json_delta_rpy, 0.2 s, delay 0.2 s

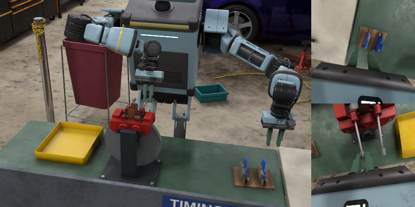R 403 2 251, 38 0 -93, 0 -100 0, 12. L 509 507 181, -1 -1 -100, 9 -100 1, 26. Base. Camera 1724 270 932, -87 -15 -46, -19 98 2

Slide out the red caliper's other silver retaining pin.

{"right": {"grip": 0.30}}
